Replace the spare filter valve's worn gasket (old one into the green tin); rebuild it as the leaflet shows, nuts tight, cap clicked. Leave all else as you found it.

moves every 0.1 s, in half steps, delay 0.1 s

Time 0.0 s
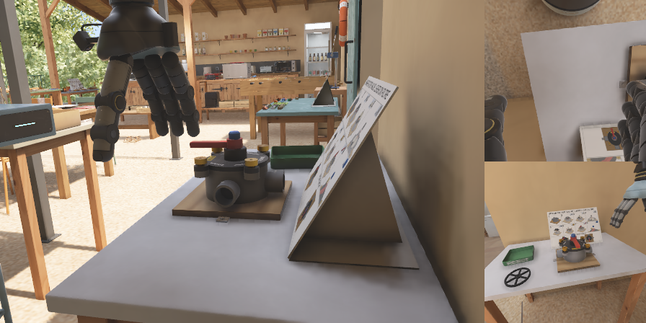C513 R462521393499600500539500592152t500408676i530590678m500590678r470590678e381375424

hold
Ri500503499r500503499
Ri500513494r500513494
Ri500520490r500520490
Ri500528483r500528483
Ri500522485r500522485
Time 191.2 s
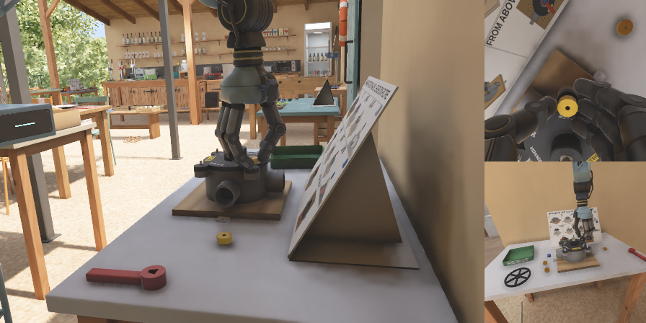C513 R503542443500600500406500465026t500478676i530519678m500527679r470519678e421406490

R499500502498422499500t500506498i500497499m500492498r500498499
R497498501498402499500t500510496i500495498m500490498r500496498
R497498501500398500500t500512495m500490497r500495498
R497498501500398500500t500512495i500495498m500489497e496480456
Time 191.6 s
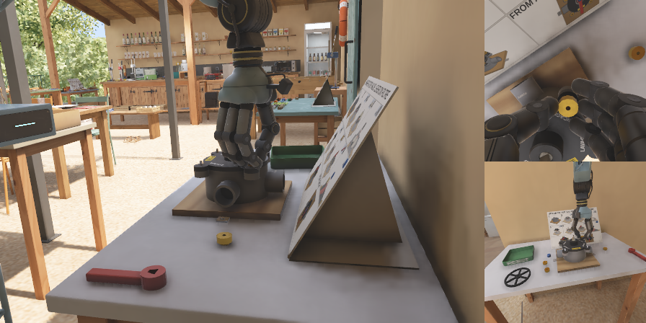C513 R503542444500600500431500428023t500480676i530516677m500526679r470516677e420403484

R498498499500398500500i500497499r500497499
R497498498500398500500
R498498496500398500500m500488497
R498498496500398500500
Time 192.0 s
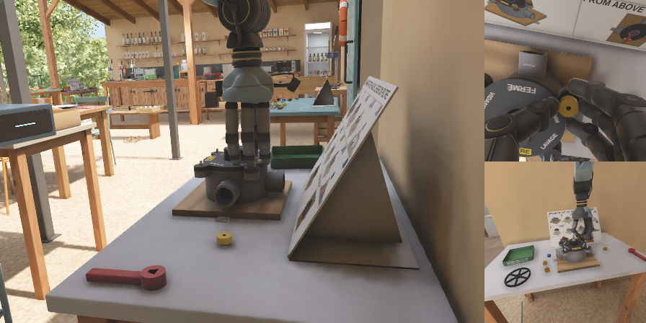C513 R503542444500600500496500400022t500481675i530511676m500526679r470512676e419399475

R498498496500396500500
R498498496500394500500
R499498495500392500500
R500498496500392500500
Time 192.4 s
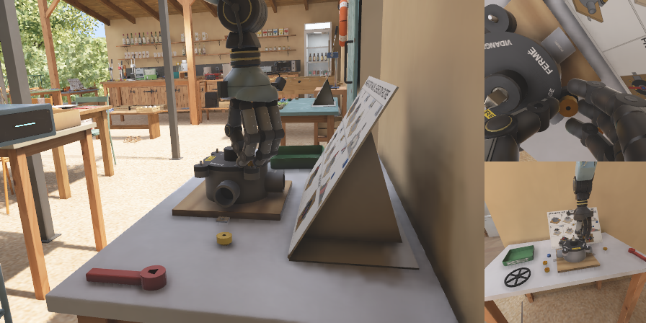C513 R502542444500600500564500423022t500480675i530511676m500526679r470512675e418396465

R500498496500392500500
R501498494500394500500
R503498495500394500500e500496453
R503498495500394500500
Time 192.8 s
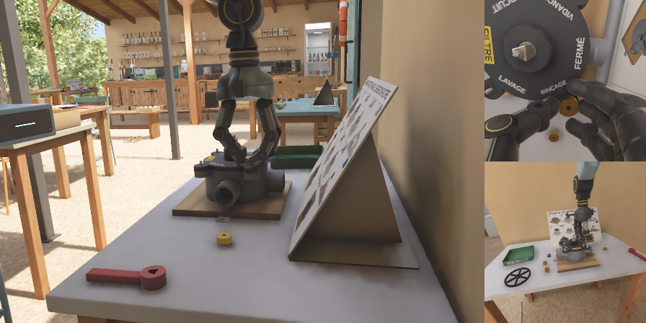C513 R502542443500600499599500488022t500481675i530511676m500526679r470512675e417394455

R502498497500392500500
R502498497500394500500
R504498498500394500500
R504500498500394500500
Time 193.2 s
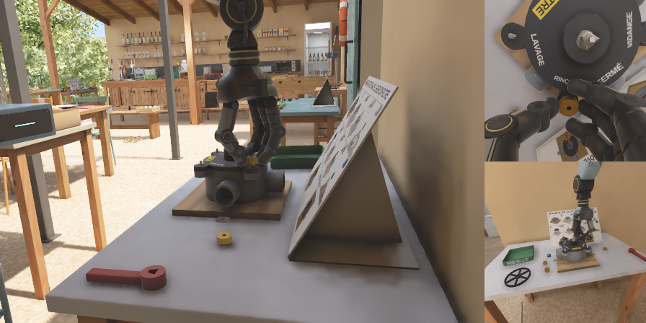C513 R502542442500600500581500559022t500481675i530511676m500527679r470512675e417394445

R504500498500392500500
R505500499500392500500
R504500500500394500500
R503500502500394500500e501510459
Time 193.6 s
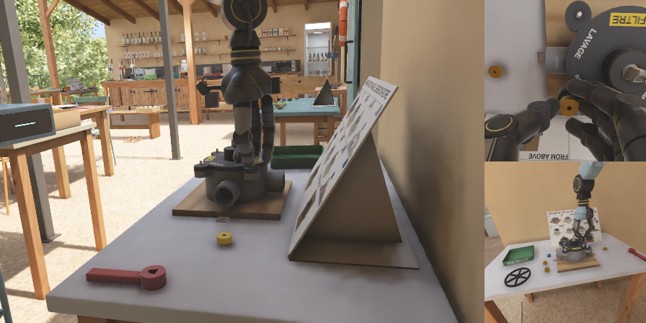C513 R502542442500600500518500598022t500482674i530511676m500527679r470512675e417395434

R502500501500394500500
R502500501499392502500t500509497m500486496
R502500501500416500500
R501500503500456500500
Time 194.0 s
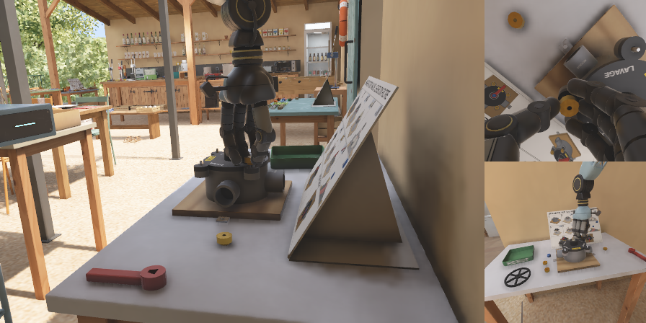C513 R503542442500600500446500584022t500482674i530511676m500527679r470512675e417397425

hold
hold
hold
R498482496500504500500
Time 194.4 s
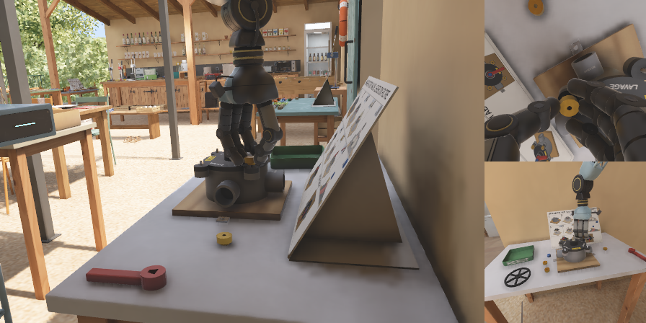C513 R503542442500600500431500572022t500482675i530511676m500527679r470512675e417398423

R498468485500512500500
R497476447500534500500
R497502407500558500500
R497526384500572500500
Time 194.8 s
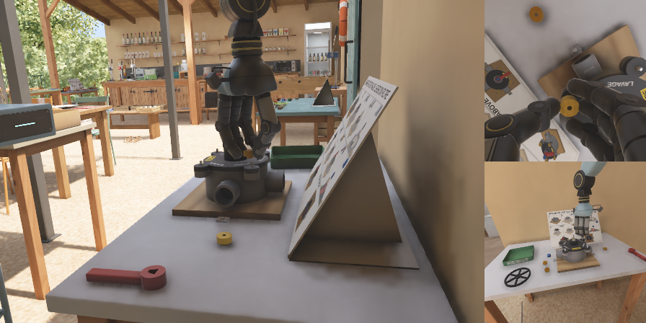C513 R503538438500600500438500579022t500482675i530511676m500527679r470512675e414396422

R496542389501574498500
R497568407500574500500
R498592429500572500500m500485495r500499500
R498602457500566500500
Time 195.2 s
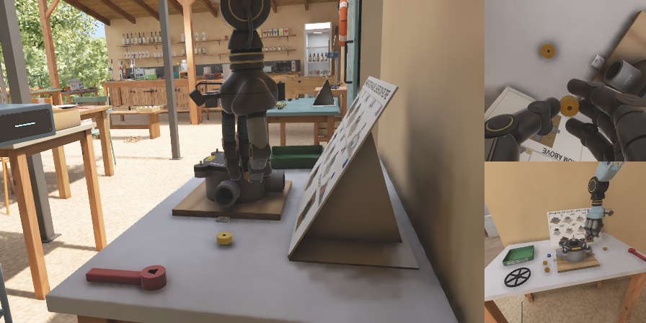C513 R502546417500600500485500599022t500482675i530511676m500527679r470512675e416399418

R497596477500558500500
R498570492498536499500
R500542500
R499516502
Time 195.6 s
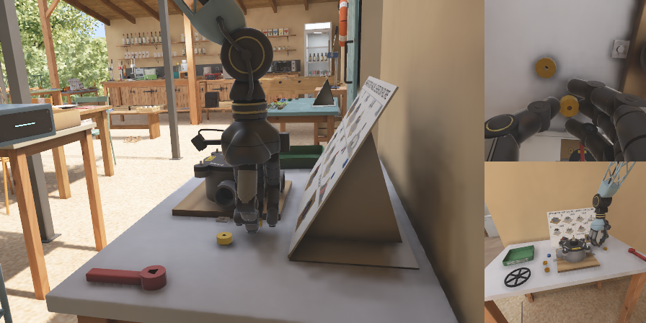C513 R502565410499600500524500597022t500482675i530511676m500527679r470511675e426409417

hold
hold
hold
hold
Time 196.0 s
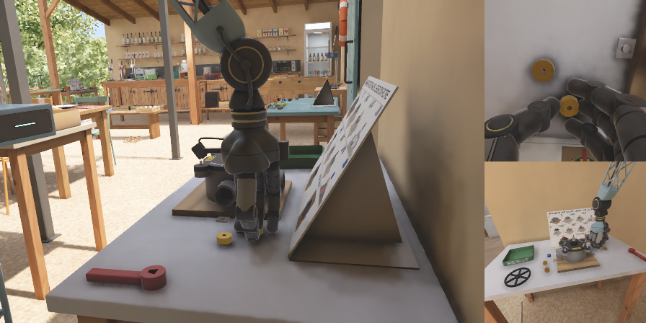C513 R501567410500600500525500597022t500482675i530511676m500527679r470511675e427409418

R500500500500498500500t500504499m500492498
Rt500499500m500499500
Ri500501500m500501500r500501500
R500500500500502500500
R500498500t500500499i500502500m500501500r500502500
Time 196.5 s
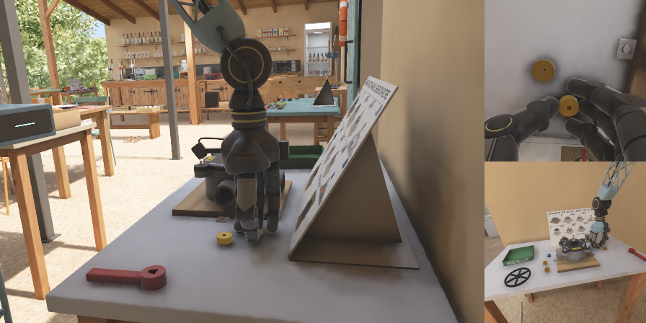C513 R501567410500600500524500597025t500480675i530511676m500528679r470511675e427409418

R500492500t500499500i500502500m500501500r500502500
R500464500t500495500i500506501m500505500r500506501
R499430502t500490501i500513502m500507499r500513502
R499394506i500513502m500504499r500513502e450442517
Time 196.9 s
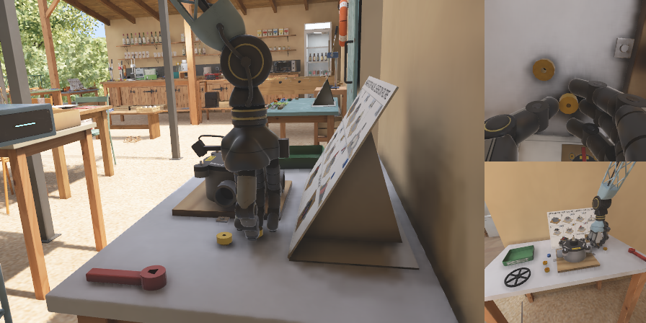C513 R502565410500600500525500597028t500479675i530514676m500530680r470514676e425408418

R496378514i500510502m500500499r500510502e444436525
R495388532i500506501m500497499e448440529
R494414545m500496499r500503500e459454529
R496454535t500499500m500496500r500502500e479476520
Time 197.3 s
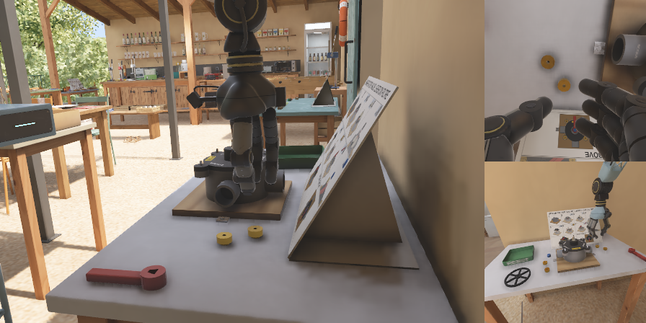C513 R501543414501600499525500597039t500470676i530527678m500533678r470527678e415396423

R498484515m500497500e492492509
hold
hold
hold
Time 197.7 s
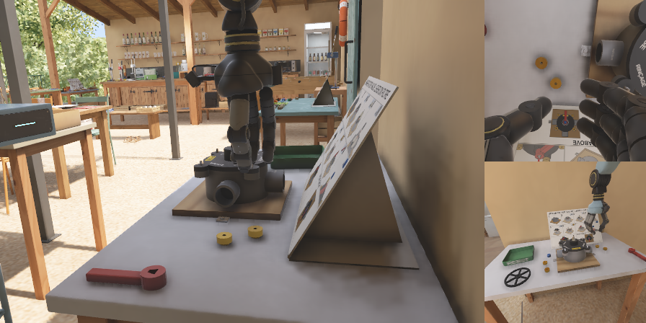C513 R500537418500600499525500597036t500470676i530528678m500529678r470528678e412393425

Rt500497501i500505501m500503501r500505502
Rt500482506i500522503m500517505r500521504
Rt500459506i500555502m500539505r500558500
Rt500446500i500580485m500549500r500581484
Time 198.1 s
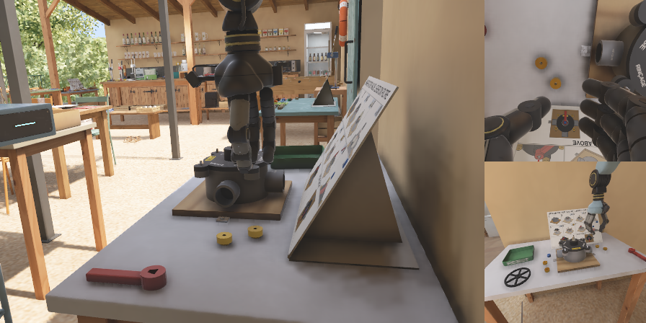C513 R500537418500600500525500597045t500466677i530535680m500534680r470535680e412393425

Rt500457496i500565481m500544495r500571476
Ri500535483
Rt500485495i500516489r500518487
Rt500492497i500512491r500507494
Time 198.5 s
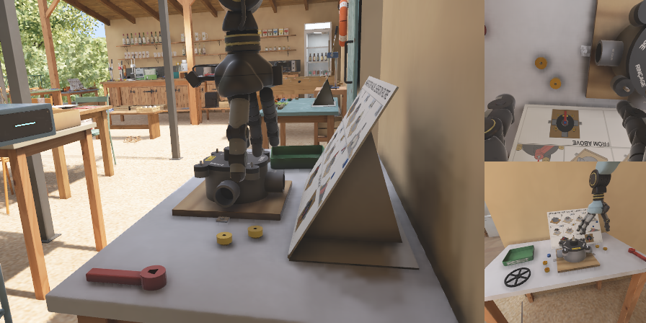C513 R500537418500600500525500597148t500415679i530612666m500586679r470618663e412393425

Ri500509493
R499490506t500501499i500505496m500497500
R497474517t500506500m500493500
R496464530t500509500i500501499m500491500
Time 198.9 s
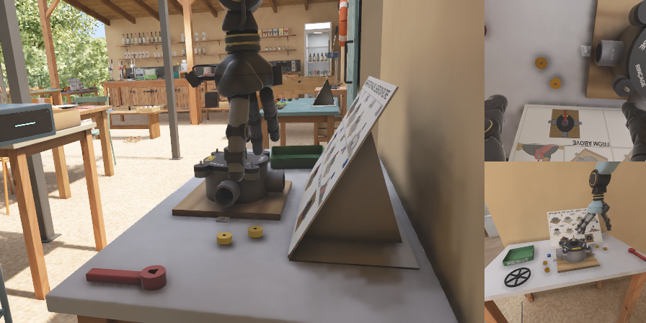C513 R500536418500600500525500597152t500409676i530624658m500589678r470624657e412392426

R494468541t500510499m500490499
R493476547t500510499m500490499
R491482550t500508500m500490500
R490486552t500507500m500490500
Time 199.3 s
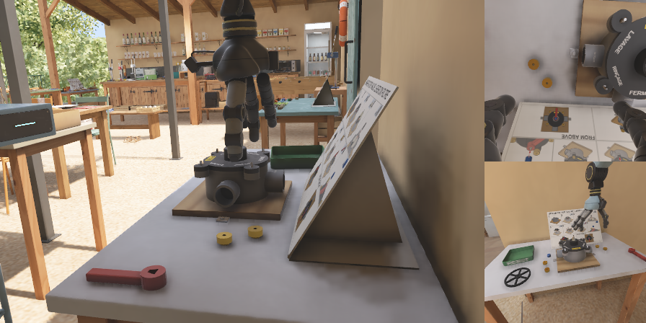C513 R500530426500600499525500597132t500421676i530624657m500576678r470625657e408389430

R492488553t500506500m500489500
R492490553t500506500m500488500
R492492553t500507500m500489500
R492492553t500508500m500489500
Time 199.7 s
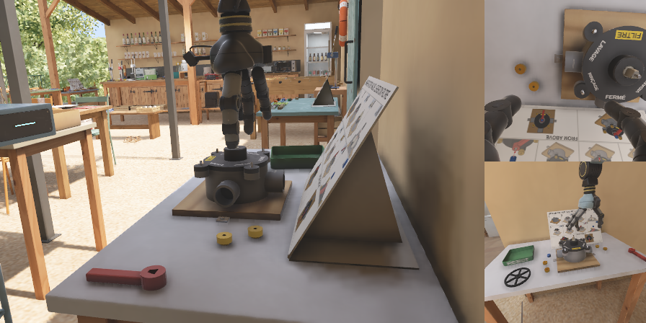C513 R498527436500600499525501597111t500428676i530624657m500563678r470625657e407387434

R491492555t500509500m500489500
R491492555t500509499m500488500
R492494553t500509499m500489500
R492494553t500509500m500495500
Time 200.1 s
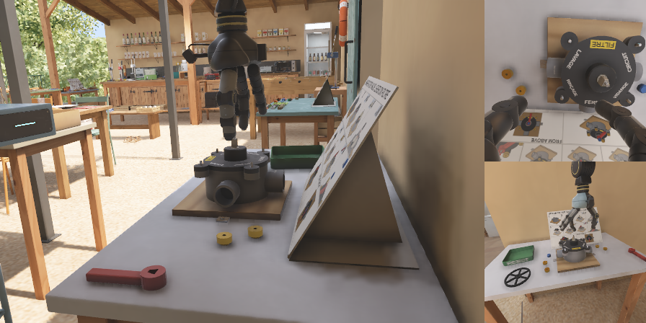C513 R496526447500600499525501597089t500437676i530624657m500550678r470625657e405385439

R492496553t500509500m500496500
R492500553t500509500
R491508550502500501500t500510500
R494512538t500501500m500498500
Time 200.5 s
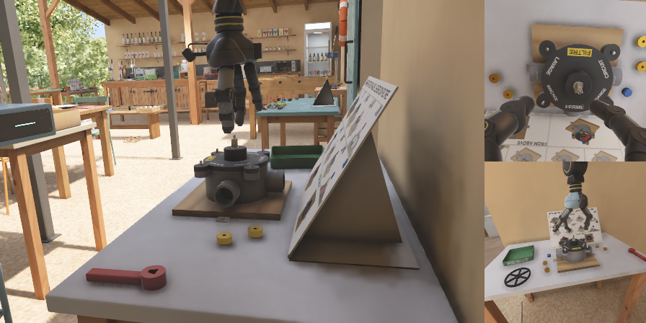C513 R495525458500600499525501597073t500447676i530624657m500543678r470625657e405384444

R496508519t500503500i500498502m500492499r500498502
Ri500501500m500499500r500501500
Rt500505500
Rt500505500
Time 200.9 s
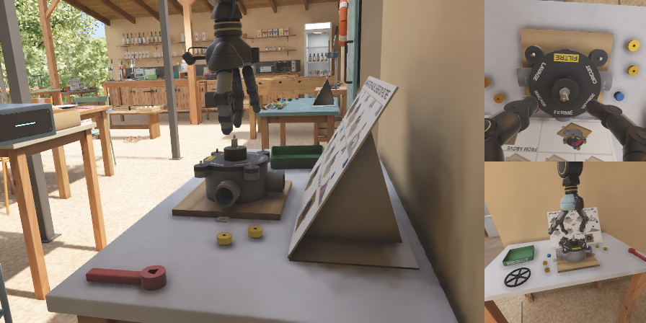C513 R494527463500600500525500597064t500451676i530624657m500538678r470624657e406385445

R500504500i500499501m500494499r500498502
R501524498t500502500i500500499m500501500r500500499
R504548498
R504562498t500501500r500502498
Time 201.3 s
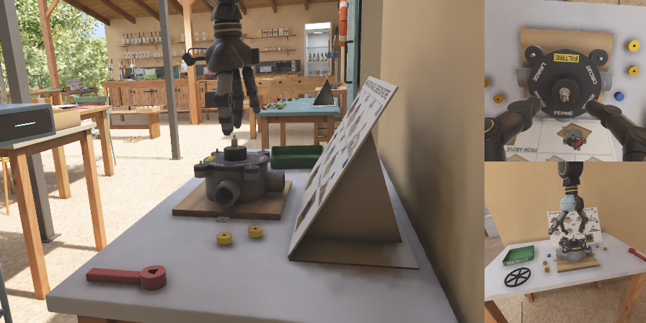C513 R494528463500600500525500597059t500455676i530624658m500538678r470623658e406385445

R501556498i500503497r500503497
R498542499i500503497r500503497
R499530502i500503497r500505496
R499516502r500503497
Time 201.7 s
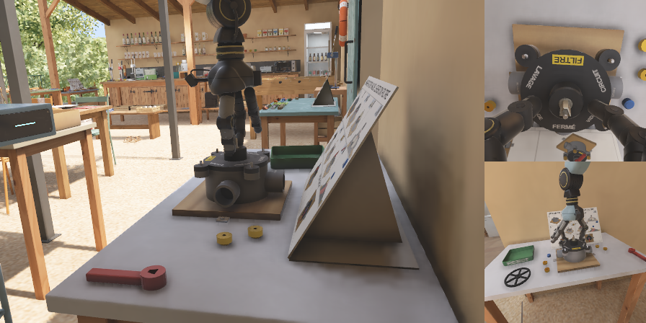C513 R494539463499600500525500597062t500456676i530620661m500541678r470620661e413390445

Ri500503497
Ri500503497r500505496
R500500500i500503497r500505496
Ri500504497
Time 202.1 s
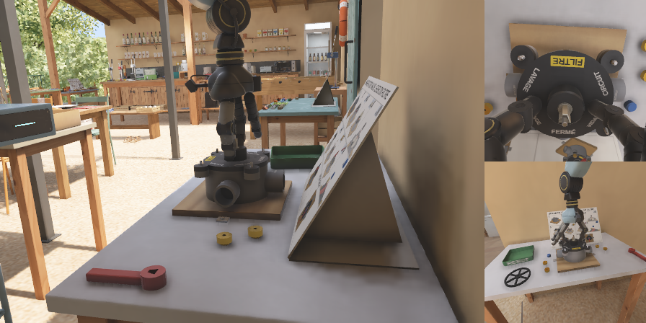C513 R494542463500600500525500597062t500456676i530617663m500541678r470620661e414391445

Rt500504500i500508493m500497500
Rt500507500m500493500
Rt500510500m500490500
Rt500512500m500489500
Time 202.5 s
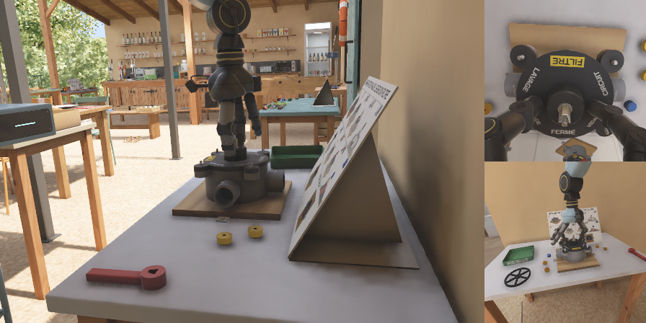C513 R494542463500600500525500597057t500458676i530620661m500539678r470625657e414391445

Rt500501500m500499500
Rt500507497i500502498m500487496r500497502
Rt500516495i500499501m500473491r500494505
Rt500524492i500495504m500464486r500493506
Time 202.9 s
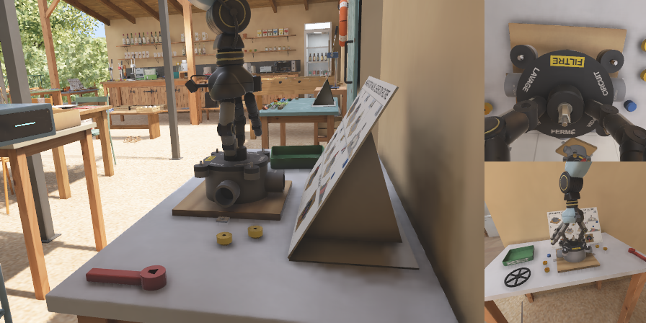C513 R494542463500600500525500597047t500463676i530620661m500534678r470623658e414391445

R501490498t500523493i500493505r500492506
R500474500t500525492i500492506m500464486r500492506
R500450500i500492505r500492506
R498426499i500492505r500492505
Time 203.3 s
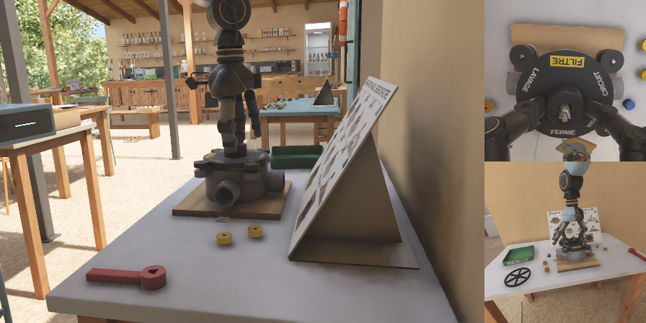C513 R494539463500600500525500597045t500464675i530612667m500533677r470614665e413390445

R497412494r500492505
R492404486i500493504r500492505
R474426461500500500500i500493504r500492505
R452468425r500492504e446468482
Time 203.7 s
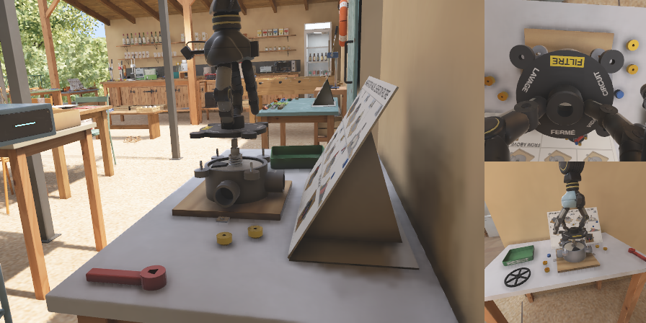C513 R493522461500600500525500597045t500464675i530603672m500533677r470604672e404384444

R436510397
R432536390i500497501r500496502
R433546393r500496502
R432552395
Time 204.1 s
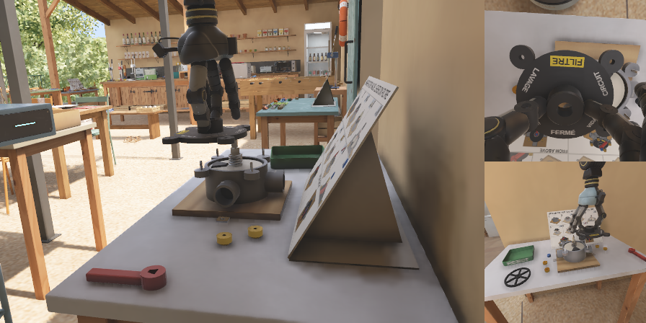C513 R481524442500600500525500597045t500464675i530598675m500533677r470597675e394378439

R432554395i500497501
R434558396
R440570404
R450588419
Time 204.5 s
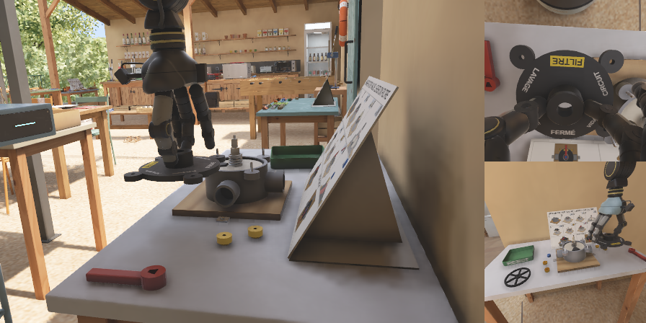C513 R467536421500600501525499597045t500464675i530595676m500533677r470595677e392378430

R463604441
R476612465
R487596483
R496566495
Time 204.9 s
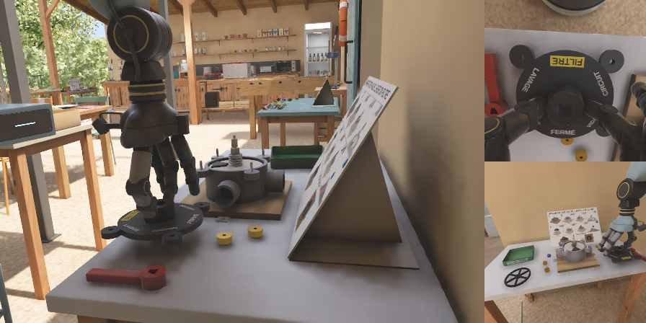C513 R460557410500600501525499597045t500464675i530595676m500533678r470595677e401386420

R500530500
R500510500
hold
hold
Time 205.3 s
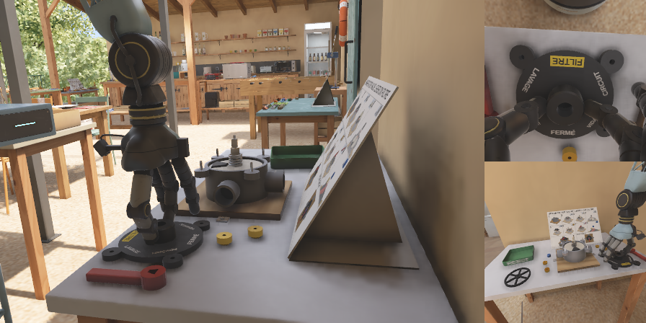C513 R460563410500600500525500597045t500464675i530595676m500533677r470595677e407391418

hold
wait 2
R500502500
R500506500
R500506500
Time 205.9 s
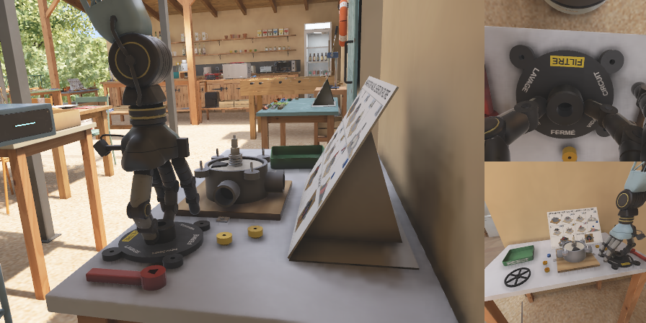C513 R460564410500600500525500597045t500464675i530595676m500533677r470595677e407391418

R500498500
hold
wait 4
R499500502500498500500t500517496m500474492
Rt500505499m500492498
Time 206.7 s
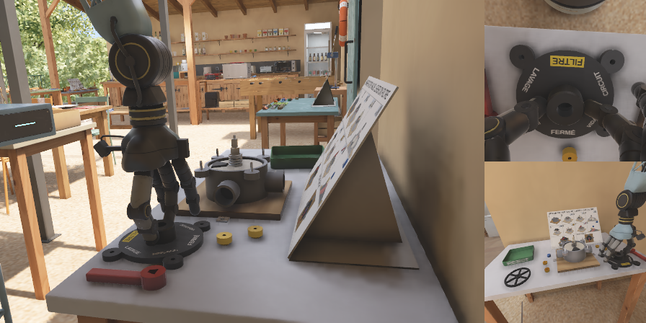C513 R460564410500600500525500597045t500464675i530595676m500533677r470595677e408391418

Rt500499500m500500501
R500500500500502500500m500501500
Rt500499500
R500494500m500500499
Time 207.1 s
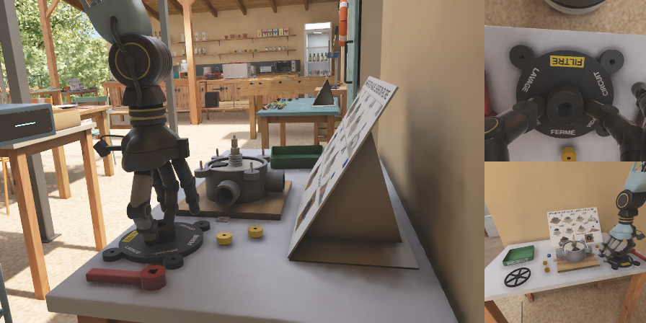C513 R460564410500600501525499597050t500462676i530595676m500535678r470595677e407391418

R500462500t500497500m500502500
R502424501t500494500i500511494m500507500r500511494
R505388508t500493500i500519489r500517491
R510374518t500496500i500520488m500504500r500517490
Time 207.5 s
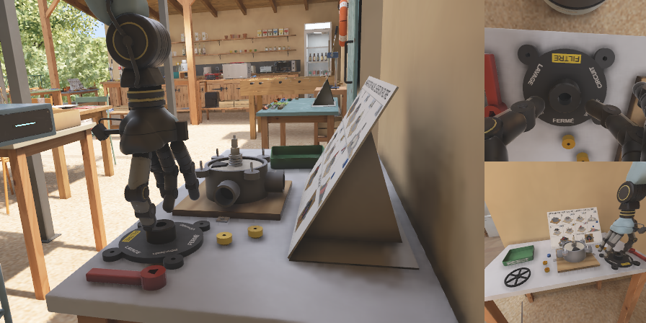C513 R460554410500600500525500597057t500459676i530600673m500539678r470599674e402387419

R523372539i500518488r500516489
R537384559r500514490
R554420585i500508494r500511491
R567456607i500504496
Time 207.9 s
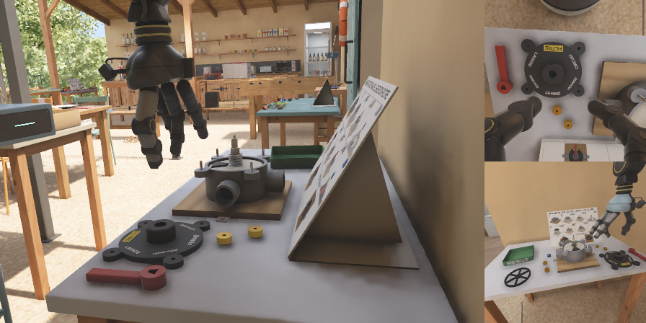C513 R466530419501600500525500597062t500456676i530621660m500541678r470620661e387376427

R574486618r500503497
R577498622
R575502621
R574502618i500501499e558528548
